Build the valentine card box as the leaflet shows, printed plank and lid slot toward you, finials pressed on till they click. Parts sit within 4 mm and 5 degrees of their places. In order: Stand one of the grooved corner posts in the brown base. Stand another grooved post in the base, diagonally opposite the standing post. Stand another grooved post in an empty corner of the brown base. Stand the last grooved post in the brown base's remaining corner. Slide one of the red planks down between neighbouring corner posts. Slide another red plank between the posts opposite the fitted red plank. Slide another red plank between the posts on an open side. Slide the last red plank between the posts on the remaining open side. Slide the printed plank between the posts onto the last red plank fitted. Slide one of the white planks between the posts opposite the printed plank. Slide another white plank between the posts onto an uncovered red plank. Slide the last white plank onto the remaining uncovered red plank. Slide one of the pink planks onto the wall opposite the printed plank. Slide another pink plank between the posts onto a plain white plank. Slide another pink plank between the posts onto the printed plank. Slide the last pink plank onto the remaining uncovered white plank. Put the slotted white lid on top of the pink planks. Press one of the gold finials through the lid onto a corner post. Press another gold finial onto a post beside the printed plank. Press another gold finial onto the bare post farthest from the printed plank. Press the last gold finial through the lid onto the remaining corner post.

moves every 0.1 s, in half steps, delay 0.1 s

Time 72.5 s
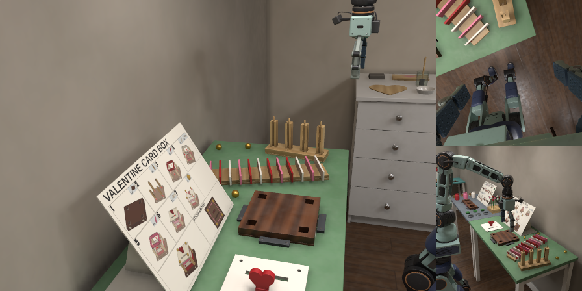C523 R609574562500600500542500591138e662478497

hold
B504498500
B514492500
B528484500
B540478500
B547474500
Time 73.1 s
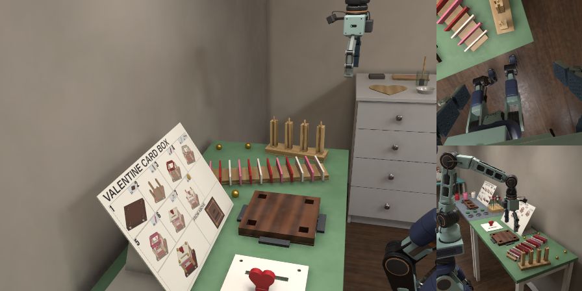C523 R602574572500600501542500591138e655478507

B548473501
B544475501
B536480500
B525487500
B511494500
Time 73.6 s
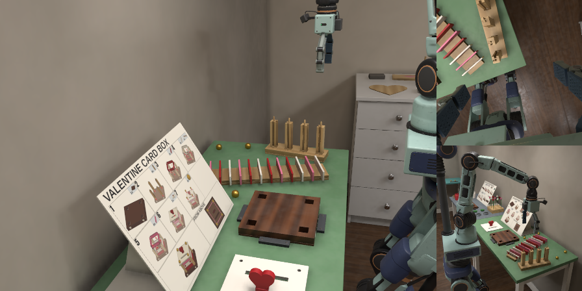C523 R587574592500600500542500591138e640478527

hold
hold
hold
hold
hold
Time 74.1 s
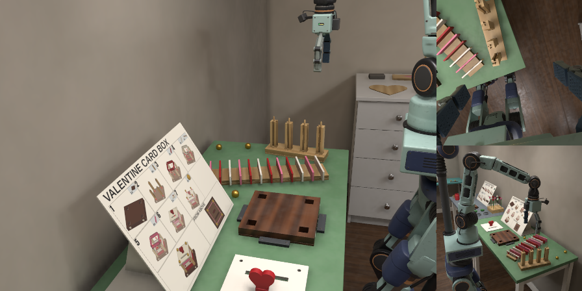C523 R587574592500600500542500591138e640478527

hold
R500506488500500500490
R498518476500502500460
R495550465500502500460
R493582459500502500460
R495600460500504500460
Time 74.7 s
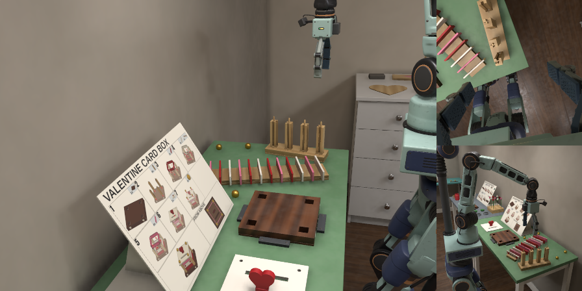C523 R586582586500600500543500590111e640478526

R496606463500504500460
R496604470500504500460
R498596476500504500467
R499570486
R501542494
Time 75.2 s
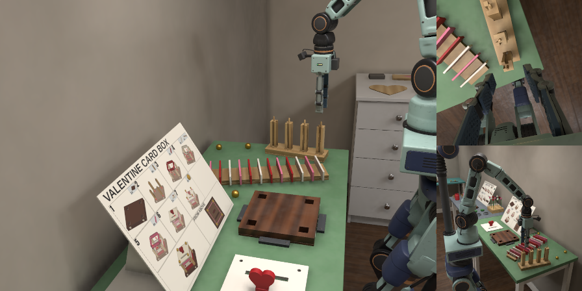C523 R585609578501600500546500589041e635481537

R501520498
hold
hold
hold
hold
R500520500499502502500
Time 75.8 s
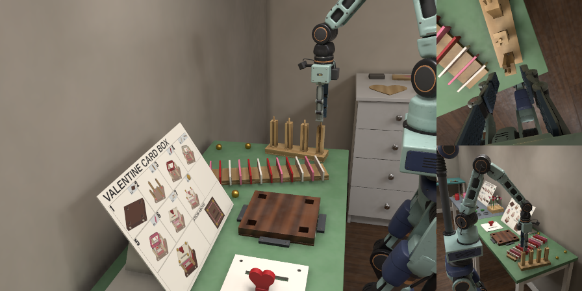C523 R585613578500600500546500589041e634482538

R500540500
R499556502
R499560502
R500546500
R503528499
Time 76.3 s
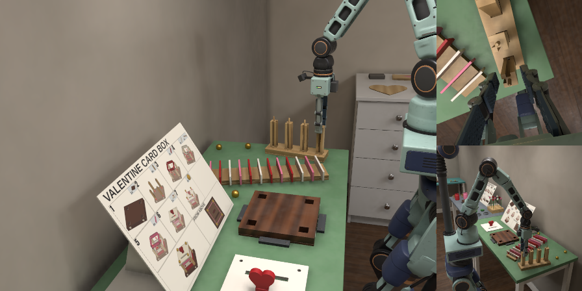C523 R585626578500600499547501588041e629487547

hold
R500502500
hold
R500500500500500500460
hold
hold
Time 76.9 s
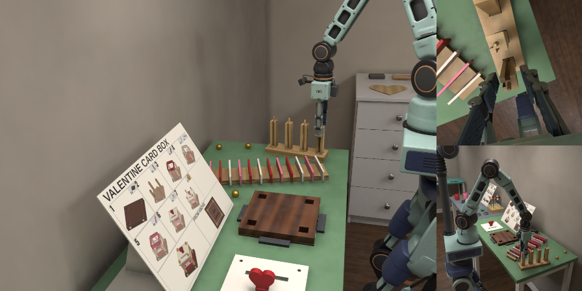C523 R585627578500600500547500588037e628487548

hold
hold
hold
hold
hold
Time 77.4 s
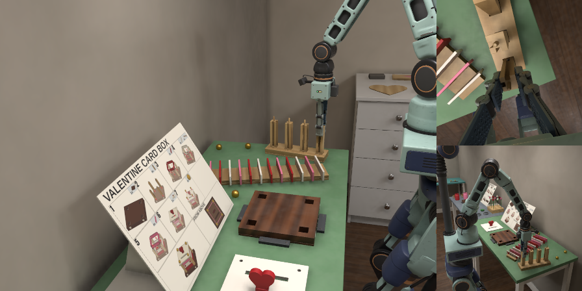C523 R585627578500600500547500588023e628487548

R500480500e515492490
R498454499e526482474
R498424495
R494408483
R484418452500496500500
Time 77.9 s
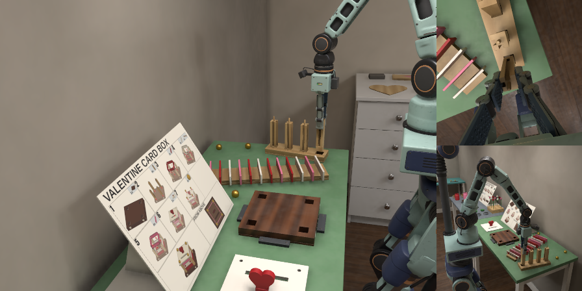C523 R585615577499600500547500588023e635482537

R475442419497494501500
R471462401497494501500
R469472397497494501500
R468480394497494501500
R467486392497494501500
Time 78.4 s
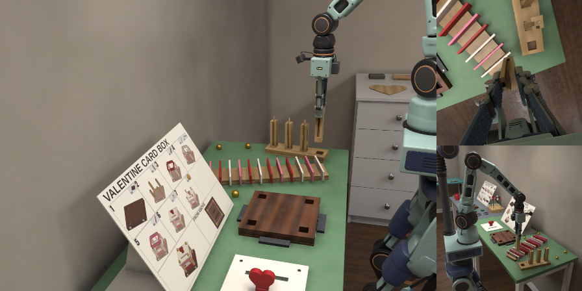C523 R578602554499600500542501591023e638477519

R468490390497494501500
R466494393496494502500
R466500393496494502500
R466506393499492502500
R466512393498492503500
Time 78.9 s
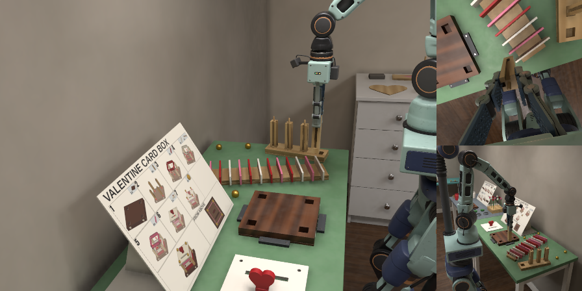C523 R569600525498600499537501593023e638477513

R466518393496494502500
R469528397496494502500
R470538403497494501500e430516543
R476550424497496501500e424522540
R484552452498496503500e433524529
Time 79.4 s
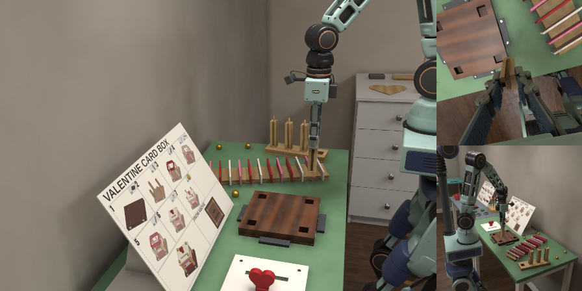C523 R561608498497600499532502595023e623481521

R493542475e455516514
R499528493e474510506
R500514500e489504503
Re497502501
hold
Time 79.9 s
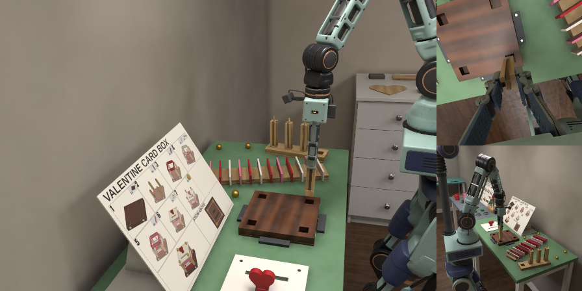C523 R559616494495600498530503595023e616483524

hold
R502514501
R501528503498500499500
R502528501
R502520501
R504512500
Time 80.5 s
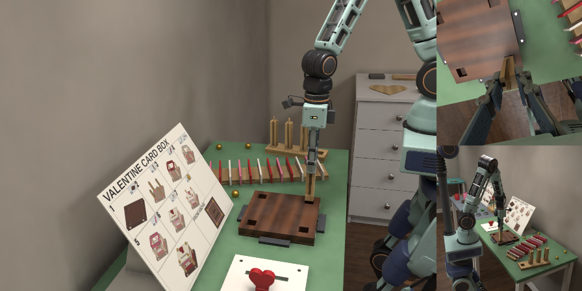C523 R559621494496600497530504595023e612485525

R503506502
R499506502501500498500
R496510500503500495500
R495516497504500493500
R497520498504500493500
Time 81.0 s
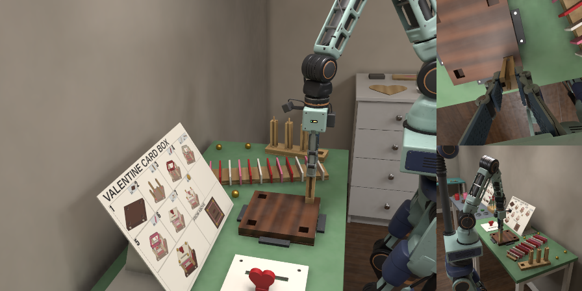C523 R559623494498600498531502595023e608487525

R498518499
R500514500
hold
R501502498
hold
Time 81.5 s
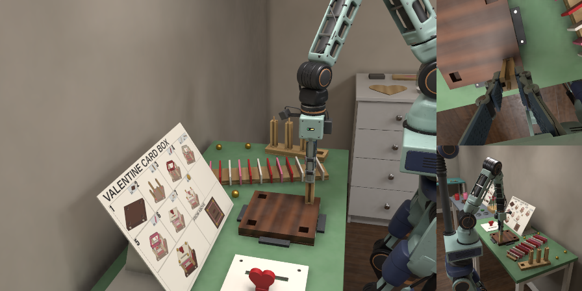C523 R558627494500600499531501595023e604489525

hold
R500500500500500500513
hold
R500500500
hold
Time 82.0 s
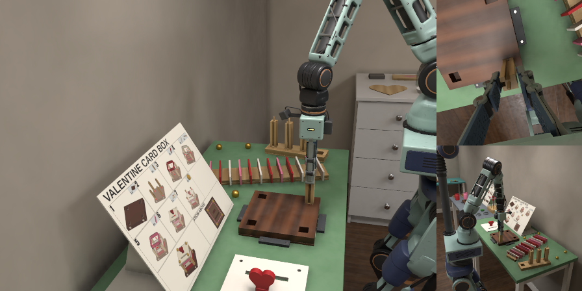C523 R559627493499600500531500595036e604489524

hold
hold
R500480500
R500456500
R501426503
R501408510
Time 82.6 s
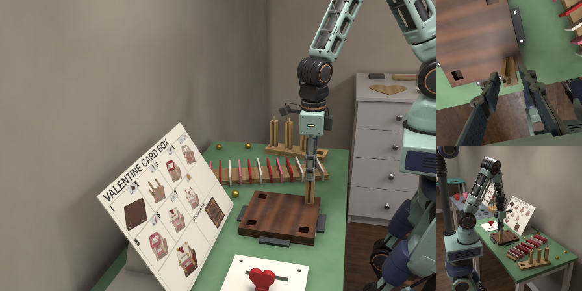C523 R559621493499600500531500595036e612485524

R504414541498502499500
R509432574498504499500
R513456595499506497500
R514474605501506498503
R515488607501506498500
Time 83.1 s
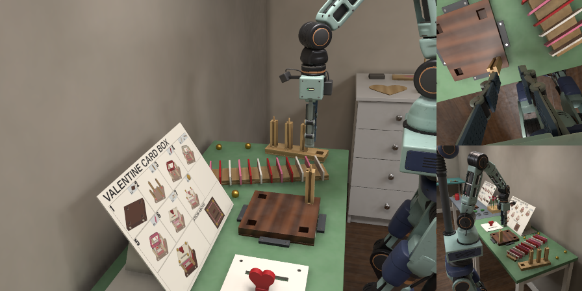C523 R561602510500600499534501594036e631478520

R517494608501506498504
R516498610503506499500
R516502610503506499500
R517508608503506499500
R515512607503506499500
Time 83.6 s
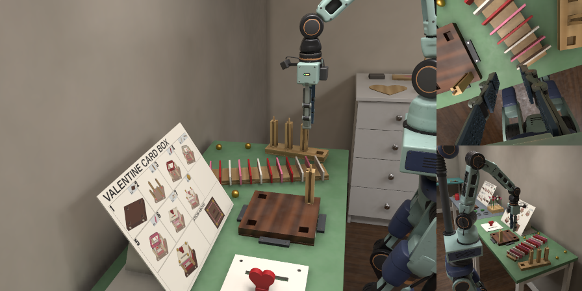C523 R565602539500600499539501592040e633479525

R513514606502506501500e496512551
R515516607502506501500
R515520607503506499500
R515524603503506499500
R514528597503506499500
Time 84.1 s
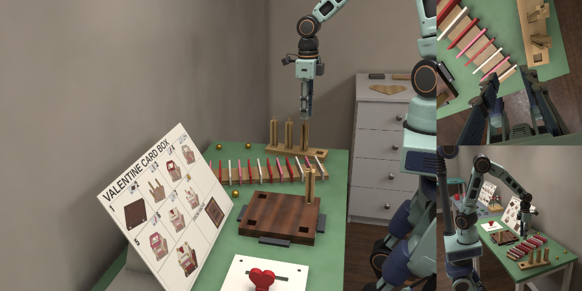C523 R570606568500600499544501590040e631483540

R513530588503506499500
R508528560
R505524532
R502514513502500501500
hold
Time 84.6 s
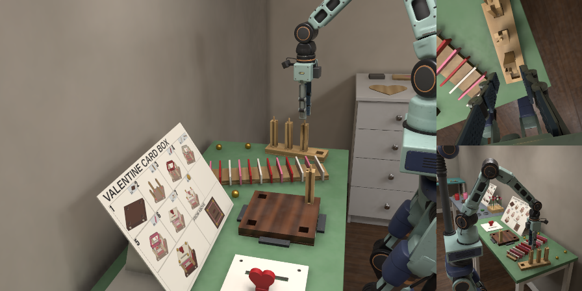C523 R572613585501600500547500588040e629488550

hold
hold
hold
R501518498
R501538498
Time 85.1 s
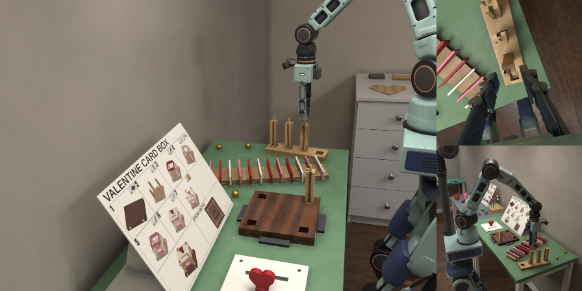C523 R572614585500600500547500589040e629488550

R500556500
R498558499
R499546497
R500526500
R500512500
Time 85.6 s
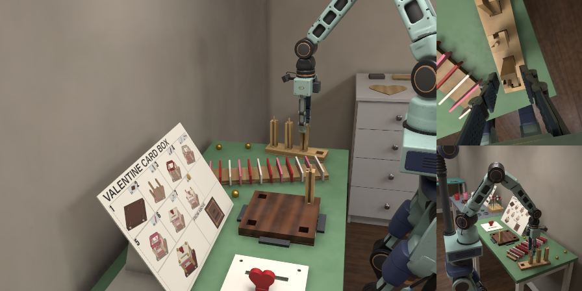C523 R572626585500600500546500589040e624493556

hold
hold
R502498501500500500460
hold
R500500500
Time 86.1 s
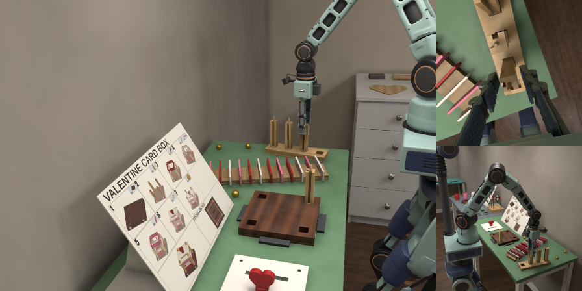C523 R572627585500600500547500589034e624493557

hold
hold
hold
hold
hold
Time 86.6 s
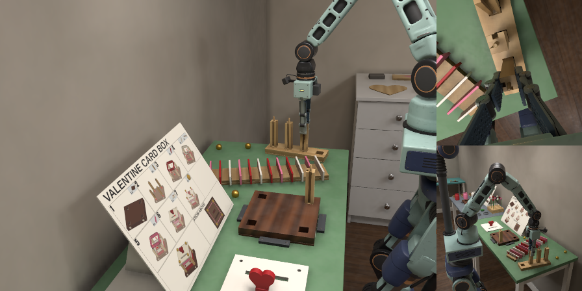C523 R572627585500600500547500588023e624493557

R500480500
R500456500500498500500e523482483
R498424496500494500500
R494404490500490500500
R488396477500480500500
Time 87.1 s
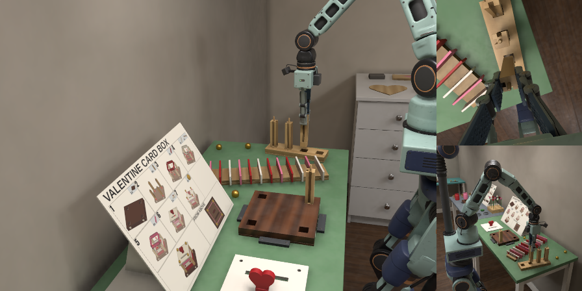C523 R572613584500600501543500590023e630487549

R480400463498468499500
R472412448499464497500
R466422435499464497500
R458434421498462499500
R455448413498462499500
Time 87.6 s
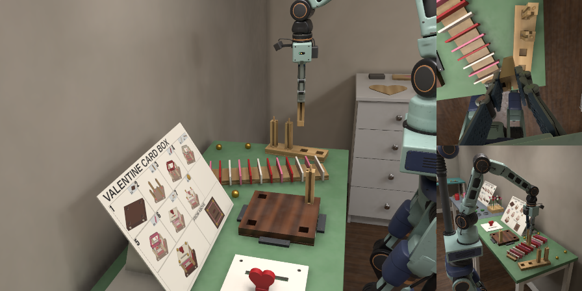C523 R564590569501600501512499599023e634481534

R453462409498462499500
R452470406498464499500
R452478406498464499500
R450486405500464500500e481506505
R451494403498464499500
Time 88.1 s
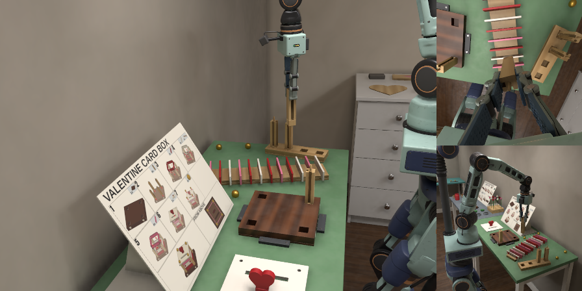C523 R551582543502600501477499597023e630480530

R450498402498462499500
R450506401498462499500
R450510402500464500500
R451516403497464501500
R450520401497462501500
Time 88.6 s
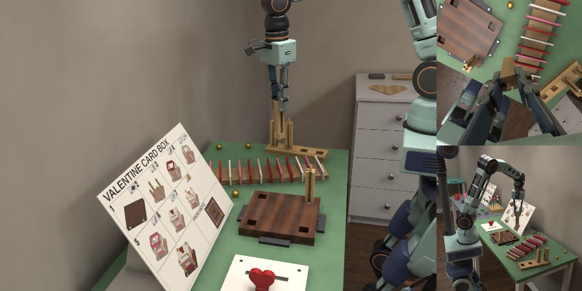C523 R537584517503600502445500584023e616485533

R451524403498462499500
R452528406498464499500
R454534407497464501500e422544492
R454540410499464502500e423548486
R455546413499464502500
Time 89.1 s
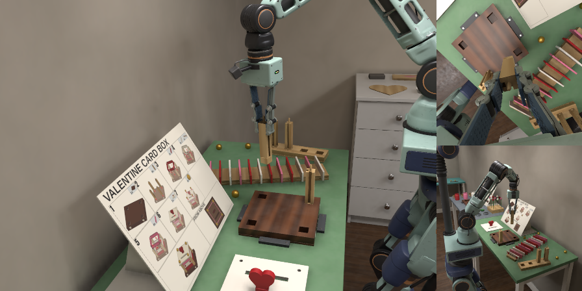C523 R524592491504600502420502560023e594497531

R457554414497464501500
R460564420497464501500
R465572432497466501500
R475570451499476502500
R485562473499488502500
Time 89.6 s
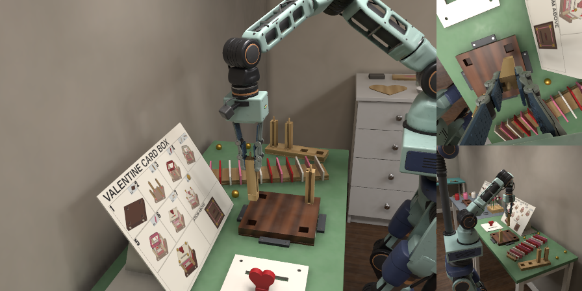C523 R514609472504600503406503533023e576512522

R493544489499494502500
R497526498
R501512503
hold
hold
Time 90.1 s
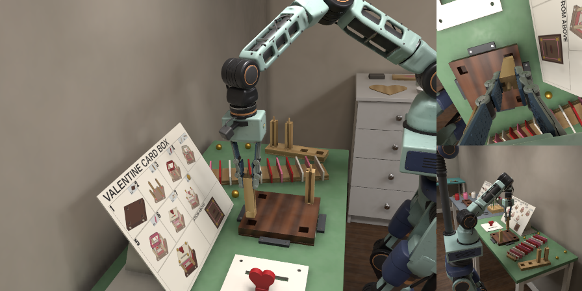C523 R513616470503600502405502531023e574516521

hold
R501514498
R503526499498502499500
R503526499
R502518501
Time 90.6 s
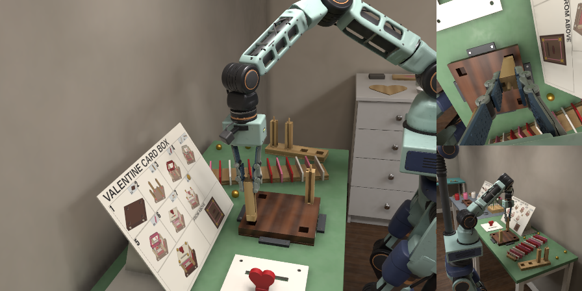C523 R514620470504600502405503531023e573517521

R498510499
R495508497
R498508499500500504500
R505510503499500506500e506494515
R507512504496500507500
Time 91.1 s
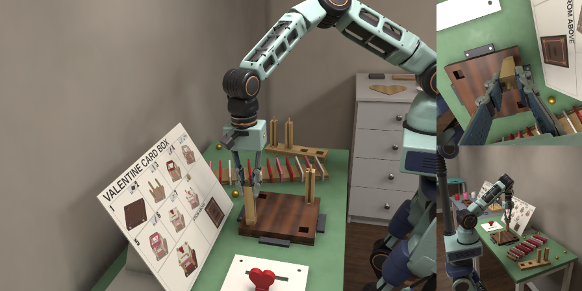C523 R514623470501600502405501531023e573517522

R507518504
R503518502497500501500
R502514501
hold
hold
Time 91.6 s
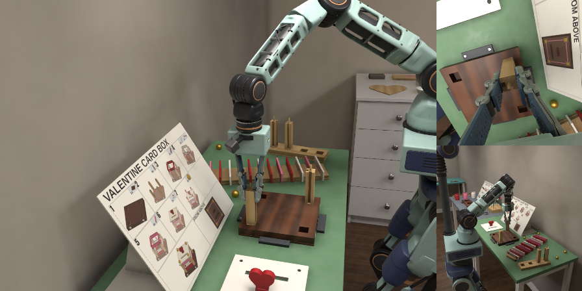C523 R515627471499600499405500531023e573518524

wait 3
R501500498
hold
R503500499
hold
hold
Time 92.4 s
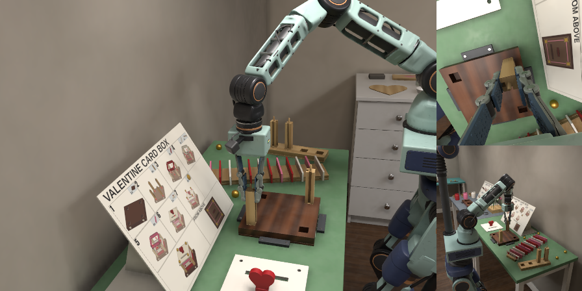C523 R515627471499600500405499531023e573517524

hold
R501500498501500498513
hold
hold
hold
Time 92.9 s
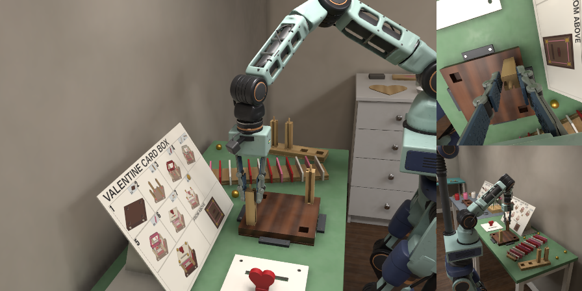C523 R515627470499600500405499531036e573518523

hold
hold
R500480500
R501456503
R502428513
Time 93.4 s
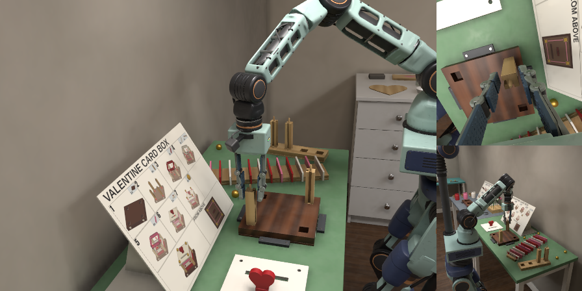C523 R515622471500600500405500531036e574515524

R505414528
R514424556500502500500
R522446584500504500500
R523464598498504499500e550468558
R522474602499504497503e550476558
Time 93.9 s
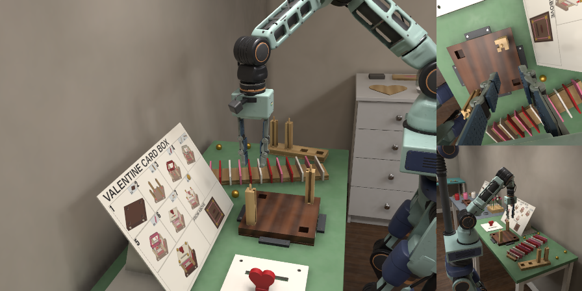C523 R519605488499600500406499533036e588503534

R523482605501504498500e549478551
R525486606501504498500
R525490606501504498500
R525492606501504498500
R525494606501504498500
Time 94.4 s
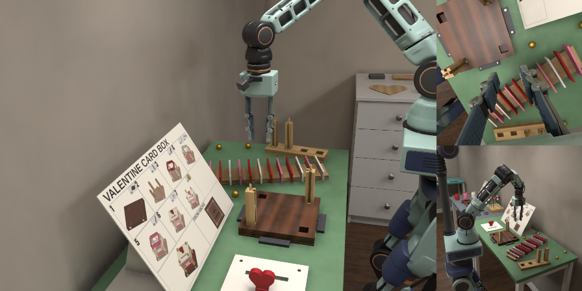C523 R526601516499600500407499537039e602498546

R524496608501504498500
R525500606501504498500e540498539
R523500605500504500503
R525502606500504500500
R525506606501506498500
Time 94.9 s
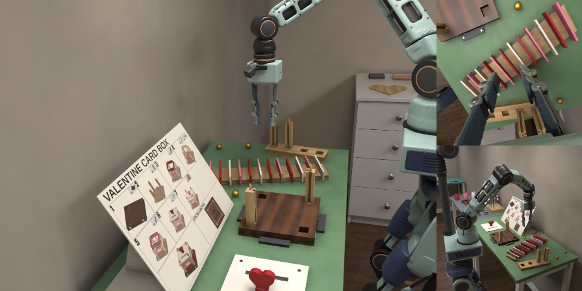C523 R533601545499600499408500540042e613497556

R525508606
R525510606501504498500
R525512606502504501500e525518537
R523514605502504501500
R525518606501504498500
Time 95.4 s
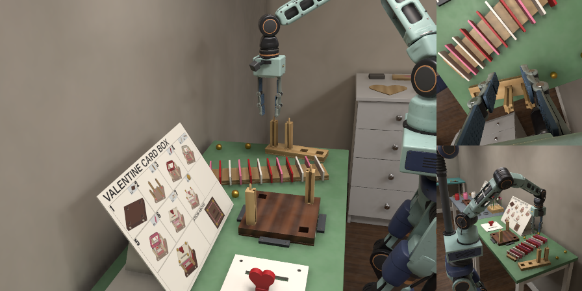C523 R540604574500600499410500544042e621501566

R524522603501504498500
R522528595502504501500
R520532583
R512532555
R505528528
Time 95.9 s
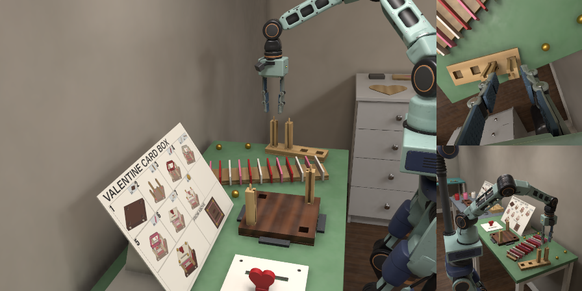C523 R545611598500600499411500546042e623508575

R501516510
R502506501
R501500498
hold
R500500500500502500500
hold
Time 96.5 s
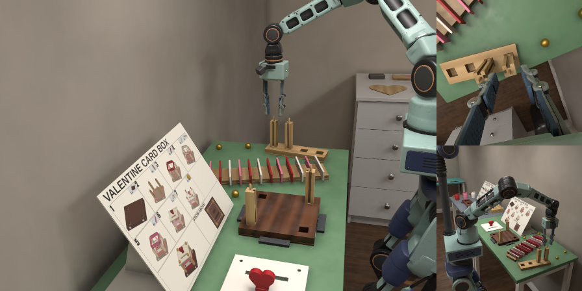C523 R546613599500600500411500546042e623509575

R500510500
R498526499e496514511
R499546497e491522516
R501558498e488526516
R501552498
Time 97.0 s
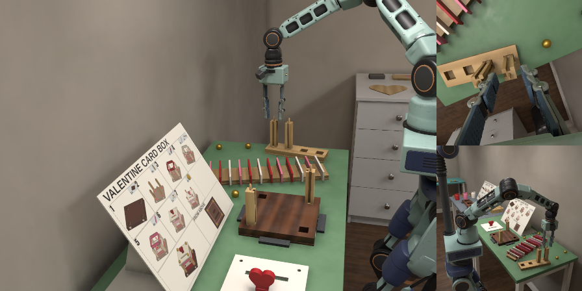C523 R546620599500600500412500547042e621513578

R500536500
R500518500
hold
hold
R500500500500500500460
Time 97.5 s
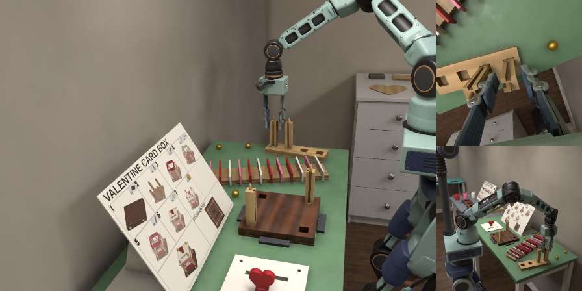C523 R546627599500600500412500547042e620515579

R500500500500500500460
R500500500500500500460
hold
hold
hold
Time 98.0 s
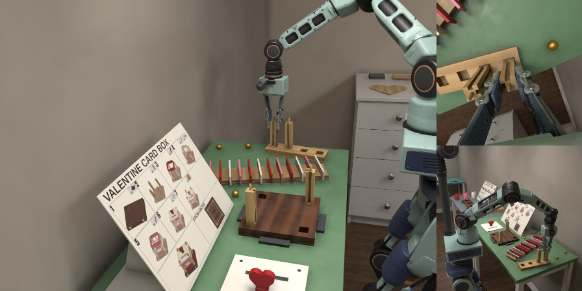C523 R546627599500600500412500547023e620515579

hold
hold
R500480500
R500458500
R499430497
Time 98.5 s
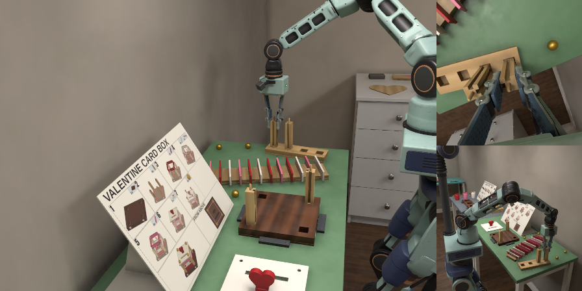C523 R546624599500600500412500547023e621513578

R495412488
R491422456
R483444424499496497500e498466467
R481466404499494497500
R478478400498494499500
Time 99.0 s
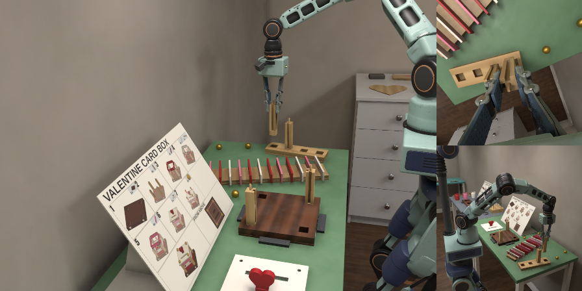C523 R543606587500600500411500545023e622503569

R477486395496494500500
R478490398
R478494398498496499500
R479496396498494499500e474494476
R478498398497494501500
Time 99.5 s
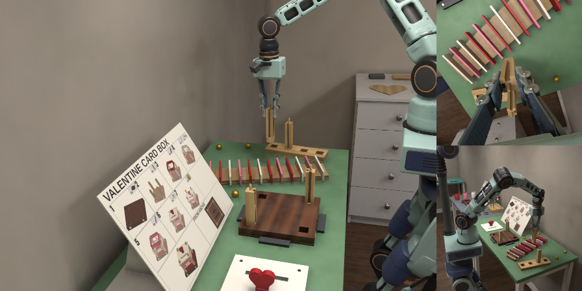C523 R537603559501600499409501541023e616498560

R479502399496494500500
R477504395497494501500
R478508398498494499500
R478512398498494499500
R479516399497494501500
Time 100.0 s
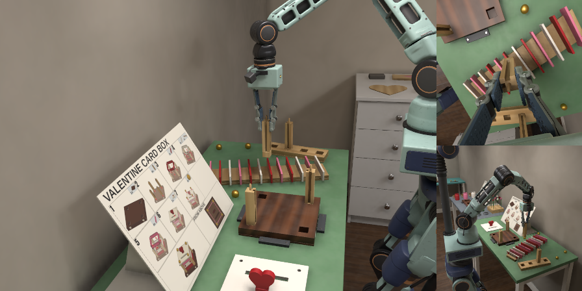C523 R531604531502600497407503536023e605499552

R479522399497494501500e454518476
R481528404497496501500
R482534426497496501500
R489536450
R494530474
